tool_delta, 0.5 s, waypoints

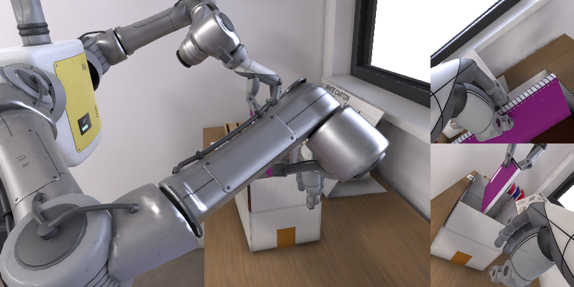R 153 342 534, 2 97 26, 8 -26 96, 29, tips 15 28 134, 25 74 135, 7 74 136, -11 74 131. L 102 249 755, -2 100 0, -99 -2 -12, 4, tips 16 -37 134, 25 -57 136, 6 -57 135, -11 -56 131. Base. Camera 1365, -3 38 92, 100 9 0

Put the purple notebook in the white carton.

R500500500500500500501t500500500i500500500m500500500r500500500 L500521650457500500496t500474490i496515494m500506497r501505498 B500500500
